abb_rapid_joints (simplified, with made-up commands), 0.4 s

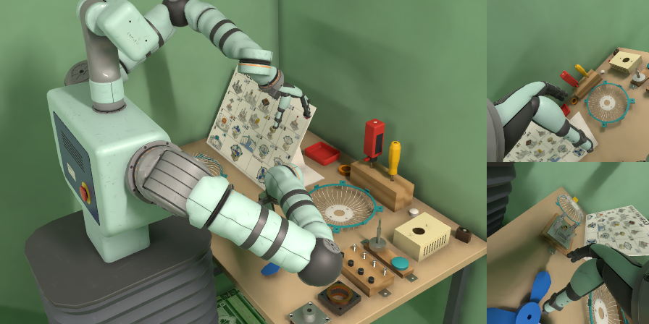R joints 42 46 -59 117 75 -68 14, 359 -60 86, 1 -5 -100, 26 97 -4, 81, tips 13 -10 103, 20 89 105, 6 89 106. L joints 115 38 -91 106 -132 89 -109, 467 -17 332, 0 0 -100, -100 0 0, 81, tips 13 10 103, 18 -89 104, 3 -90 105. Torso joints 312. Base. Camera -286 -1021 1006, 43 72 -54, 84 -54 -5
T_ROB_R: MoveAbsJ [42.2,45.6,-59.2,117.3,75.3,-67.7,14.4], v10, fine, tool0;
T_ROB_R: g_MoveTo 80.6;
T_ROB_R: Set_thumb [12.8,-10.0,103.3];
T_ROB_R: Set_index [20.4,88.6,104.5];
T_ROB_R: Set_middle [5.5,89.3,105.5];
T_ROB_L: MoveAbsJ [114.8,37.7,-91.2,105.7,-132.3,88.8,-109.1], v10, fine, tool0;
T_ROB_L: g_MoveTo 80.6;
T_ROB_L: Set_thumb [12.7,10.3,103.3];
T_ROB_L: Set_index [17.8,-89.0,104.3];
T_ROB_L: Set_middle [3.4,-89.5,105.3];
Set_torso [311.9];
Set_base [0.0,0.0,0.0];

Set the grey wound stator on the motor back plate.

T_ROB_R: MoveAbsJ [36.9,62.6,-55.2,113.7,98.3,-58.4,-21.9], v300, fine, tool0;
T_ROB_R: g_MoveTo 80.5;
T_ROB_R: Set_thumb [12.8,-10.2,103.2];
T_ROB_R: Set_index [20.3,87.7,104.7];
T_ROB_R: Set_middle [5.5,89.6,105.5];
T_ROB_L: MoveAbsJ [114.8,37.7,-91.2,105.7,-132.3,88.8,-109.2], v10, fine, tool0;
Set_base [0.1,-0.1,0.0];
